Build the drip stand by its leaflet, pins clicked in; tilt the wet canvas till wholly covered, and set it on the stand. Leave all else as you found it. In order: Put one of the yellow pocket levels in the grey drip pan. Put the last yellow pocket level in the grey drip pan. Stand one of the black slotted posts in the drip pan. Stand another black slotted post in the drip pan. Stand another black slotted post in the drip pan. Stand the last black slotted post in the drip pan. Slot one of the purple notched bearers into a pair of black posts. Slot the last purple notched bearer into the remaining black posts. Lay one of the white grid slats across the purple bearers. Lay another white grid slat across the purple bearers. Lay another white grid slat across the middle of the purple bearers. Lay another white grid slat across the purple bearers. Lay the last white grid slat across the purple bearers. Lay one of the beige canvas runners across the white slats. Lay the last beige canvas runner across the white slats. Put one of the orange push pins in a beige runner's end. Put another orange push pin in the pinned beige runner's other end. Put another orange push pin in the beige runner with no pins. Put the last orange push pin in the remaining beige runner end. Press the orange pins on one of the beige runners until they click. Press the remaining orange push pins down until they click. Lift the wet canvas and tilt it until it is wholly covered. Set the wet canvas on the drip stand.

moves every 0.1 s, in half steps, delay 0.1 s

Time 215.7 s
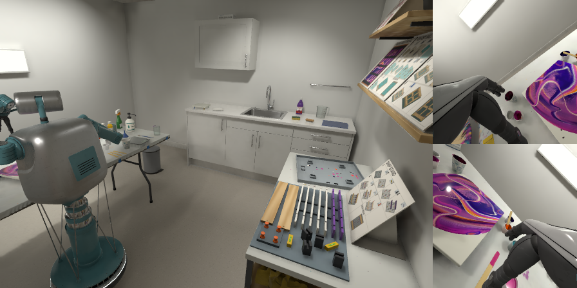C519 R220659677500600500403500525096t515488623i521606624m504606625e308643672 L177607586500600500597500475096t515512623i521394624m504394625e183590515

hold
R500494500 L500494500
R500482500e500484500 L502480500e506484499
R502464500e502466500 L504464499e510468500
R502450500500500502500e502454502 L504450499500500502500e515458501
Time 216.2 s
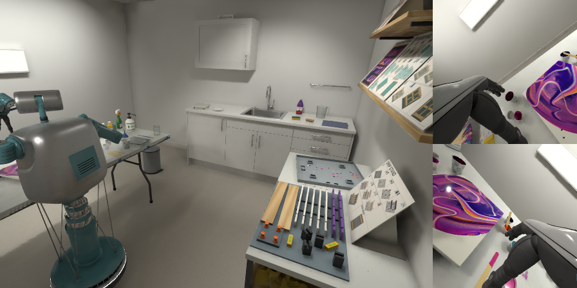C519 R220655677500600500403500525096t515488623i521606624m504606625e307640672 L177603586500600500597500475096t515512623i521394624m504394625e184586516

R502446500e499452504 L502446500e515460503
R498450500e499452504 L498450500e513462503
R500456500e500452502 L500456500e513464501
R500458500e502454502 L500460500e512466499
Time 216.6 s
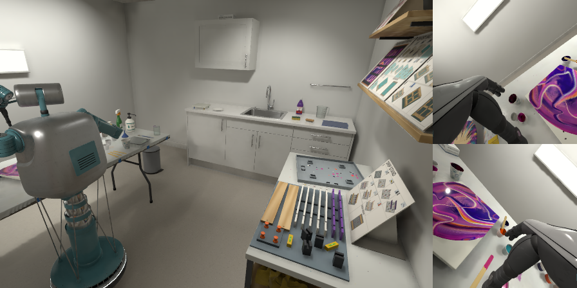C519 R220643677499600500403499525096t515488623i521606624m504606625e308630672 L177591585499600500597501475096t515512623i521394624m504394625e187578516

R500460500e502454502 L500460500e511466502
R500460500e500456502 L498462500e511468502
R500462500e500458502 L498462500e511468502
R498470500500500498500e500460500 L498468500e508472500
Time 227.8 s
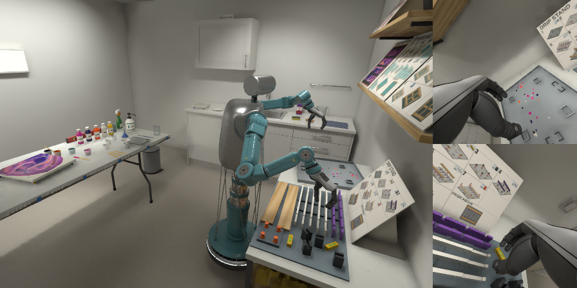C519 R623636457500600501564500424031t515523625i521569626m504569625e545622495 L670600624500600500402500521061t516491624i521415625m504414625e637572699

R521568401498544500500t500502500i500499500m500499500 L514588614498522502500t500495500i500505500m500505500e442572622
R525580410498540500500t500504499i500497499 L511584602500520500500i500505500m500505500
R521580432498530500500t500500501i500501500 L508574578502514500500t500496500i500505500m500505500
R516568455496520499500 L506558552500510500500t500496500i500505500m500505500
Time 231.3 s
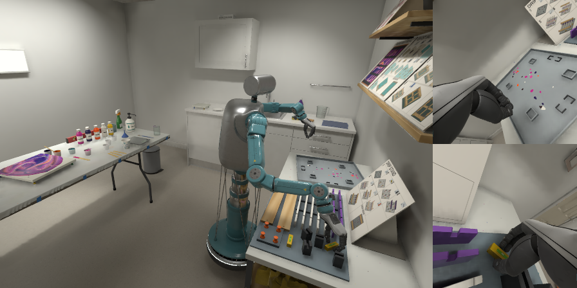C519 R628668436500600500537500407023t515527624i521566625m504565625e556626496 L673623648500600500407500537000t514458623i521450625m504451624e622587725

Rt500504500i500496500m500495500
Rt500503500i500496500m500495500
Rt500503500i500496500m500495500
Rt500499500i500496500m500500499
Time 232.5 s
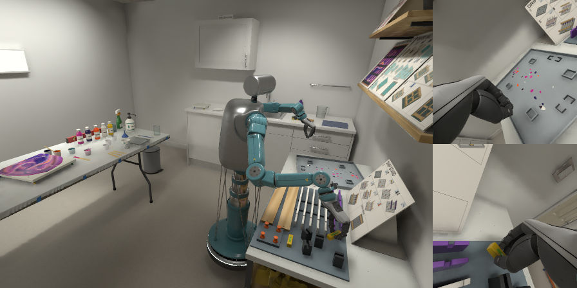C519 R629652438500600499541499409013t516532624i521560625m504559626e555621493 L673623648500600500407500536000t514458623i521450625m504451624e622587725

R532492567500464500500
R536498578500458500500
R540500583500454500500
R540500583502454500500
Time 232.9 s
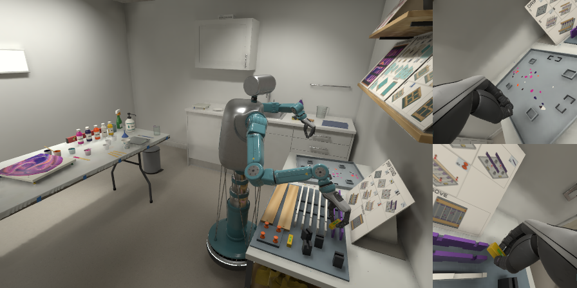C519 R636650454500600499567499426013t516531624i521560625m504559626e553622494 L673623648500600500407500536000t514458623i521450625m504451624e622587725

R540500585502454500500
R542500585502454500500
R541500583500454500500
R540500583500454500500
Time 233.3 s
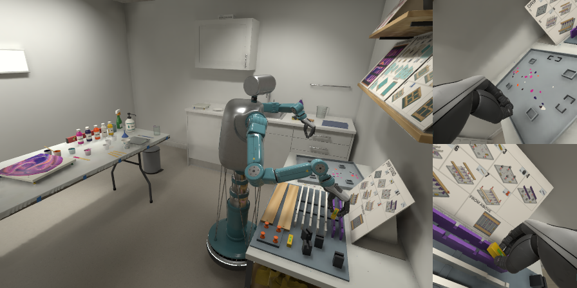C519 R644650470500600499585500448013t516531624i521560625m504559626e554622493 L672623648500600500407500536000t514458623i521450625m504451624e622587724

R540500583502454500500
R542498585502454500500
R541500583502454500500t499513496i500493498m501494497
R540500583500454500500
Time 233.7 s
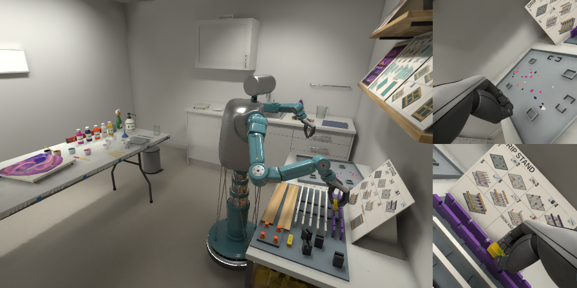C519 R653650489500600499599500483013t516531624i521560625m504559626e559620492 L673623648500600500407500536000t514458623i521450625m504451624e622587724

R540500585502454500500
R542498585502454500500
R541500583502454500500
R540500583502454500500
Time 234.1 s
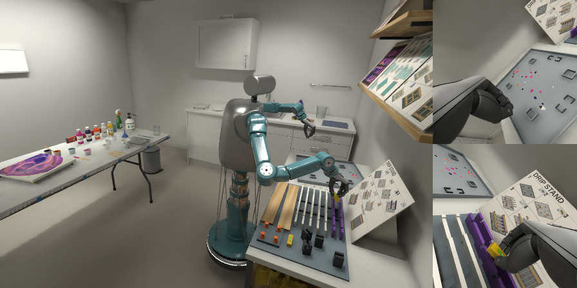C519 R661650507500600500599500516013t515531624i521560625m504559625e569620492 L673623648500600500407500536000t514458623i521450625m504451624e622587724

R540500585502454500500
R540500585502454498500
R540500585500454498500
R540500583500454500500
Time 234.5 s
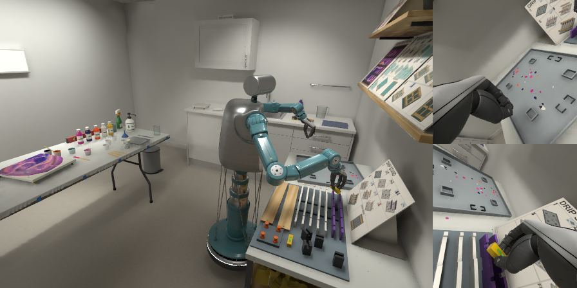C519 R669650522500600500590500544013t515531624i521560625m504559625e582622497 L673623648500600500407500536000t514458623i521450625m504451624e622587724

R542498585500454500500
R542498585502454500500
R540500585502456500500
R540502583500456500500
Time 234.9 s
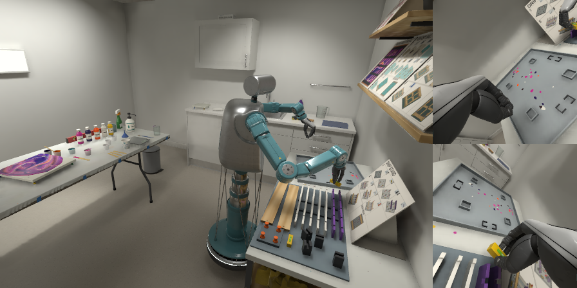C519 R677650540500600500571500571013t515531624i521560625m504559625e598622506 L673623648500600500407500536000t514458623i521450625m504451624e622587724

R540506583500454500500
R540514583500456500500
R536534576500460500500
R531550565500464498500
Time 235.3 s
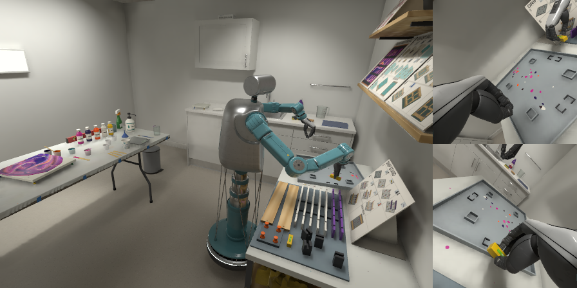C519 R685652558499600500545500589013t515531624i521560625m504559625e612620520 L673623648500600500407500536000t514458623i521450625m504451624e622587724

R523560546502474498500
R515556529502484498500
R506540515t500512497m500493497
R501520506
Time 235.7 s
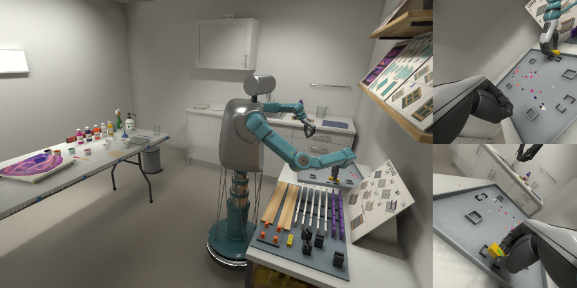C519 R689664566500600501529499596013t515531624i521560625m504559625e617620528 L673623648500600500407500536000t514458623i521450625m504451624e622587724

R500508500498500500500
hold
R500500500500500500500
hold
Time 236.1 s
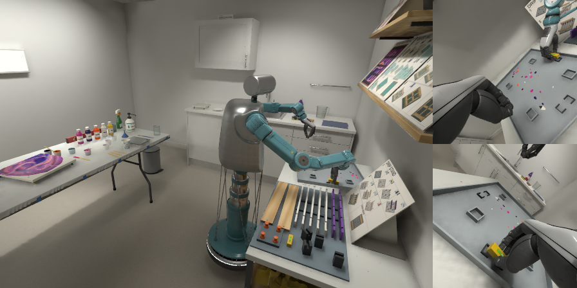C519 R690665567500600500529500596013t515531624i521559625m504559625e617620529 L673623648500600500407500537000t514458623i521450625m504451624e622587725

hold
hold
R500500500500498498500
R498502500499496494500
R497502503498496492500
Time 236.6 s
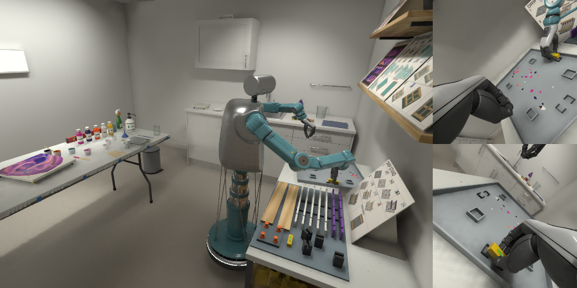C519 R690665567501600500528500596013t515531624i521559625m504559625e616620528 L673623648500600500407500536000t514458623i521450625m504451624e622587725

R495502505498494490500
R497502505498494492500
R497504503499496494500
R498506502
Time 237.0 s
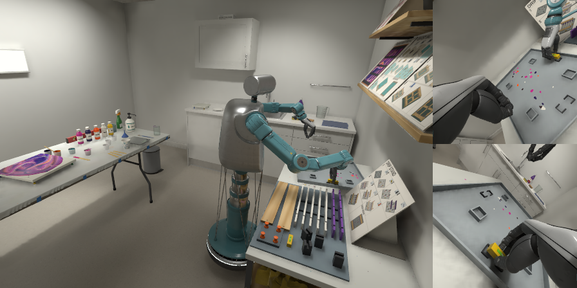C519 R689666567507600499524500597013t515531624i521559625m504559625e614622527 L672623648500600500407500536000t514458623i521450625m504451624e622587725

R500510500
R502510500
R500510500
R500510500
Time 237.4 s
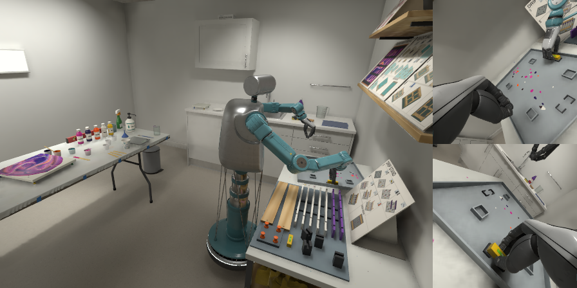C519 R689668567508600499524499597013t515531624i521559625m504559625e614623527 L673623648500600500407500536000t514458623i521450625m504451624e622587725

R500512500
R500508500
hold
hold
